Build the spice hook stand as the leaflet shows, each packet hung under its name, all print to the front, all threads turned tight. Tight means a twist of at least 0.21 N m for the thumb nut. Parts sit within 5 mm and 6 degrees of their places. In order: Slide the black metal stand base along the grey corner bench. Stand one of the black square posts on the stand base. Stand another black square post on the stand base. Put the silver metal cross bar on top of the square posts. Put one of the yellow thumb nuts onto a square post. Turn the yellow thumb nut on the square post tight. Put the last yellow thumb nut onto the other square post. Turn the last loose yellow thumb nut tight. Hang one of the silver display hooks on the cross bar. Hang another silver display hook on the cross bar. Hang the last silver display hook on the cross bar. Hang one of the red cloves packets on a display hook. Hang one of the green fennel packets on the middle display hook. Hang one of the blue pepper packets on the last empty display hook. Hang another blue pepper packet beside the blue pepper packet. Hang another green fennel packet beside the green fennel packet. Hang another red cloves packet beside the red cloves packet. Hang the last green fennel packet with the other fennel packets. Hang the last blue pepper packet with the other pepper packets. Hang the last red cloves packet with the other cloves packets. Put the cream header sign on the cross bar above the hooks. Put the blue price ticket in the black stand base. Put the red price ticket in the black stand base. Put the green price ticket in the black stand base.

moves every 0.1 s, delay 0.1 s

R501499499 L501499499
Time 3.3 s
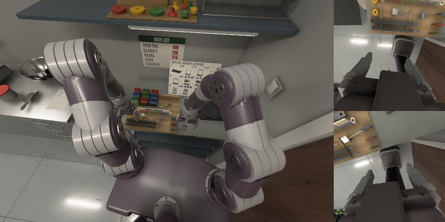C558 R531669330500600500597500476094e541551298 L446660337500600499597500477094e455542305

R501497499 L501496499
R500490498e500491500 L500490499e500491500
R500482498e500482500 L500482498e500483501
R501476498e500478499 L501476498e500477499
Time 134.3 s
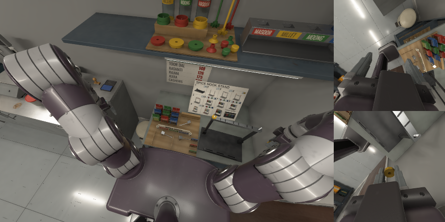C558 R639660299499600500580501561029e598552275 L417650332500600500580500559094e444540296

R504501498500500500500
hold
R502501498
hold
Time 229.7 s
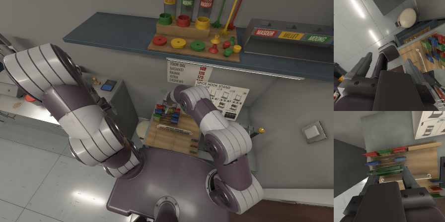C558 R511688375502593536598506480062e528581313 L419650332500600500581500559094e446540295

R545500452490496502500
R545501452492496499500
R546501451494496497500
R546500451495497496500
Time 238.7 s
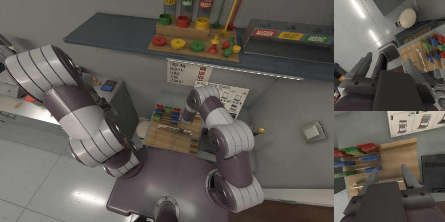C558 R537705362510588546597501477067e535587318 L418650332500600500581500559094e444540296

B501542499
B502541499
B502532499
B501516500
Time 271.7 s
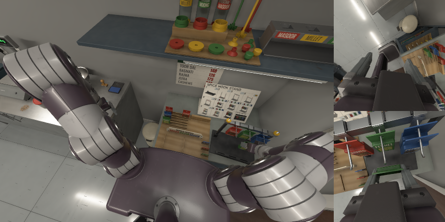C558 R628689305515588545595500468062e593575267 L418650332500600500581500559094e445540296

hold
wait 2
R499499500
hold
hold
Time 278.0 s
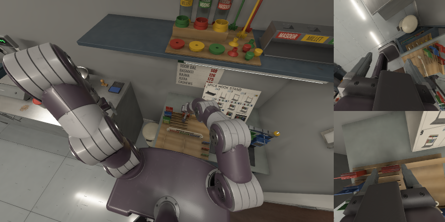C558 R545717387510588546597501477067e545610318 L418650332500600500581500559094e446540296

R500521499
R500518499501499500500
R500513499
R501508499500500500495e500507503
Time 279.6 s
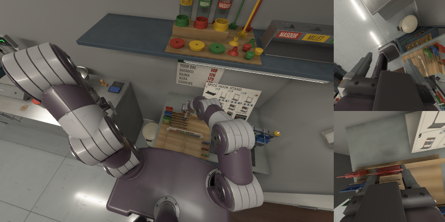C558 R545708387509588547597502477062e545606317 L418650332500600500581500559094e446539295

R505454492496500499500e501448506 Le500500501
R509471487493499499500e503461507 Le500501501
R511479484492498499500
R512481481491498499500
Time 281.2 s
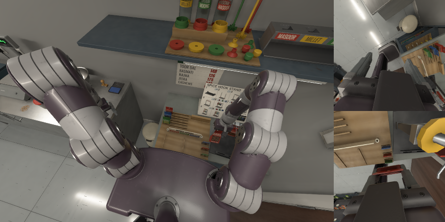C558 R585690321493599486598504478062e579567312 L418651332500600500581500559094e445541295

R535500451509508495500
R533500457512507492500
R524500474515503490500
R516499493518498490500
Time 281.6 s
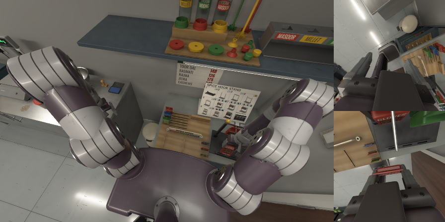C558 R600691302500600502595500468062e595564300 L418651332500600500581500559094e445541296

R512499502520498491500
R508499506522500494500
R507498510522502496500
R508497513519502497500
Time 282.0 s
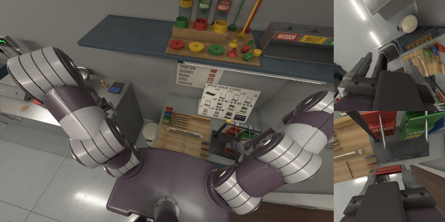C558 R605690304512594532595498469062e604567291 L418651332500600500581500559094e446541296

R508498517512501498500
R507499519
R504499513
R500499505
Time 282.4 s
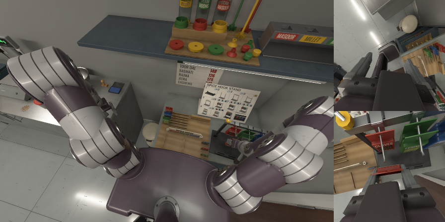C558 R609690311515588545595501468062e607571290 L418651332500600500581500559094e445541296

hold
hold
hold
hold
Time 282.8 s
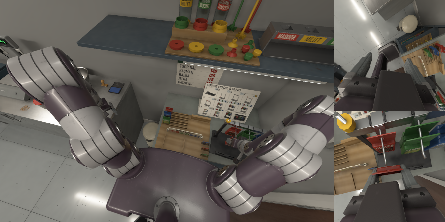C558 R609690312515588545595501468062e607571291 L418651332500600500581500559094e445541296

hold
R500499500
hold
hold
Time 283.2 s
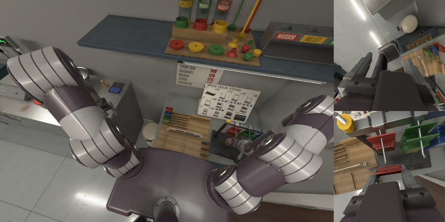C558 R609690312515588545595501468062e607571291 L418651332500600500581500559094e445541296

hold
R500498504
R501498509
R502500511500499499500
R503502512
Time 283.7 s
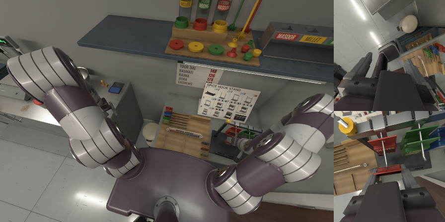C558 R609690314515588545595501468062e605570292 L418651332500600500581500559094e445541296

R505501515
R506500517
R506500516
R505501513
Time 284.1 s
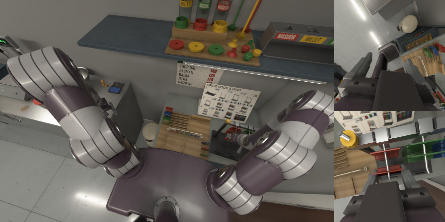C558 R611690321515588545595500469062e603571296 L418651332500600500581500559094e445541296

R503500507
R500499501
hold
hold
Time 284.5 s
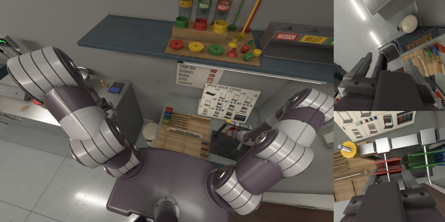C558 R613691325515588545595500469062e602571297 L418651332500600500581500559094e445541295

hold
hold
R500500499500500500510
R500499499500500500508
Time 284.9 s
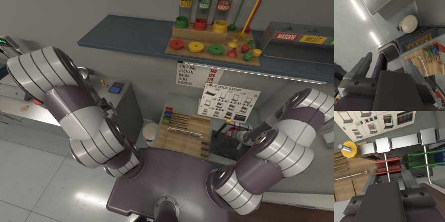C558 R612691325515588545595500469062e602571297 L418651332500600500581500559094e445541296

hold
hold
R499495496
R497487492
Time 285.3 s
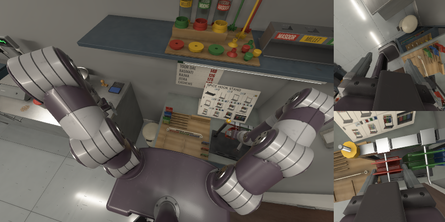C558 R613691325515588545595500469070e602571297 L418651332500600500581500559094e445541296

R495475486
R494463481
R487461482500500501497
R476467488499498502500e472468482
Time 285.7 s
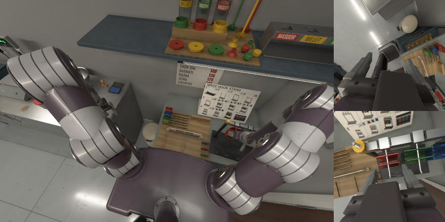C558 R611681319515588545595500469070e599561291 L418651332500600500581500559094e445541295

R465482500498496502500e469481498
R457501514497494502500e471498518
R454513523496493502500e471510531 Le499498502
R453517526497492502500
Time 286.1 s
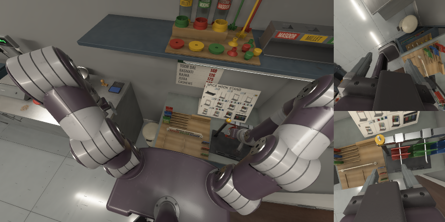C558 R597672320511589543596501473067e587551291 L418650332500600500581500559094e446541296

R452517525498492501500
R452517523498493501500
R452516522498494501500
R452515523498495500500
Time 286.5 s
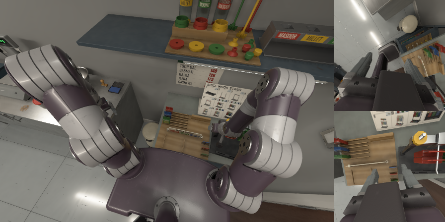C558 R577680330506592540599501484067e572558304 L418650332500600500581500559094e446540295

R453516524499496500500
R453516524500496500500
R453516525
R453516525501499500500
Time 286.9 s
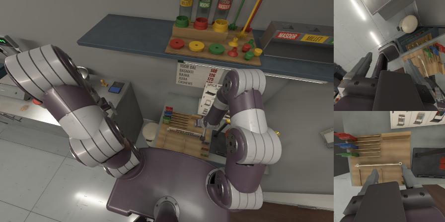C558 R556687341504592538599500490067e554565312 L418650332500600500581500559094e446540295

R454516524501500500500
R454515524502501500500
R454515525503502500500
R454515525503504500500
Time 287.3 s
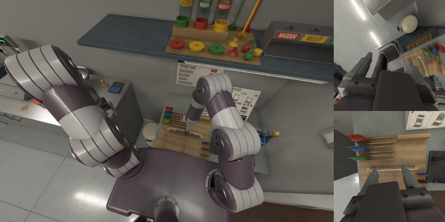C558 R536694352505592539599499489067e537573316 L418650332500600500581500559094e446540295

R454515526503505500500
R453515526504505500500
R455517524504505500500
R458519523504506501500
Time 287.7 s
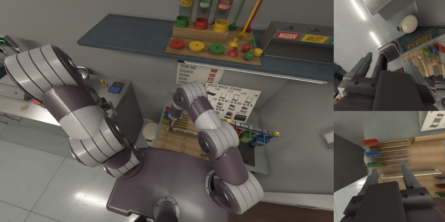C558 R517701364509590542598499482067e522584317 L418650332500600500581500559094e446540295

R467520517504505501500
R481520508
R493515503
R498507501
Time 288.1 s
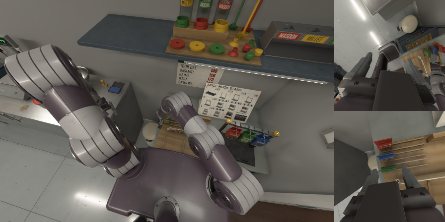C558 R503710371512588545597499475067e514598316 L419650332500600500581500559094e447540295

R500502499
hold
hold
R500499499
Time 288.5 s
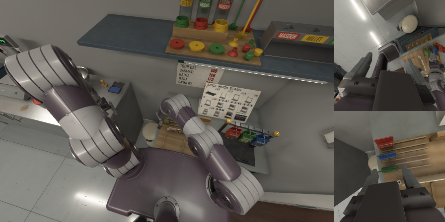C558 R502712372512588546597500476067e513600317 L419650332500600500581500559094e446540295

hold
hold
hold
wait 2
R502499498
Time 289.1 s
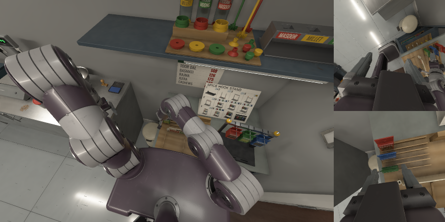C558 R502712372511588546597500476067e513600317 L419650332500600500581500559094e446540295

hold
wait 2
R500500498
R499502497501500501500
R500508497
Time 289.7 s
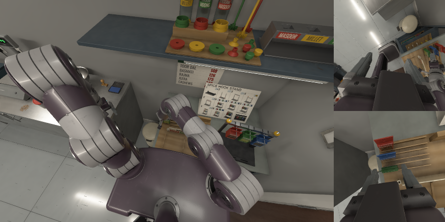C558 R503712371511588546597500476067e513600317 L419650332500600500581500559094e446540295

R500513498
R501519499
R501522500
R501522499
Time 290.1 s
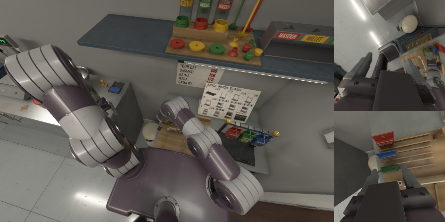C558 R502718371511588546597501476067e513606317 L419650332500600500581500559094e446540295

R500519499
R500514499
R500509499501500500495
hold
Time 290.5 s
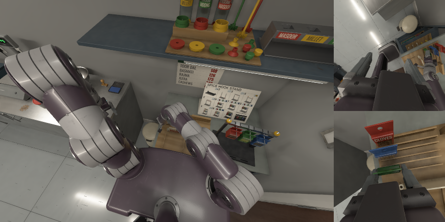C558 R502727371511588546597501475067e513615317 L419650332500600500581500559094e446540295

hold
R501499498500500500495
hold
hold
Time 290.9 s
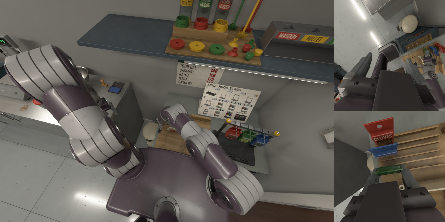C558 R502728371511588547597501475062e513616317 L419650332500600500581500559094e446540295

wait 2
R501498499
R501489499
R501476499
R501460498
R501447497
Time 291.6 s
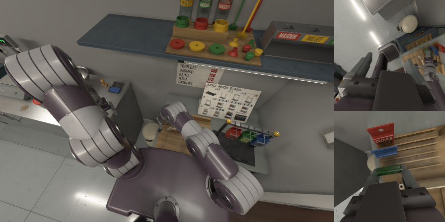C558 R502723371511588547597501476062e512611317 L419650332500600500581500559094e446540295

R502440497
R504439497499500500500
R514445491498498499500
R527456482496495498500
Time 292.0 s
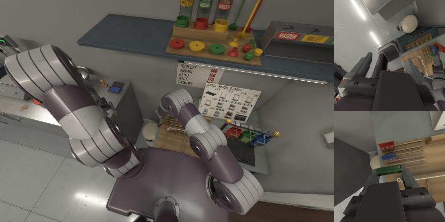C558 R502699371510588547597501476062e514588315 L419650332500600500581500559094e446540295

R541475474495493498500
R550492468494492499500
R554500465494492499500
R555502464494493499500e535487502
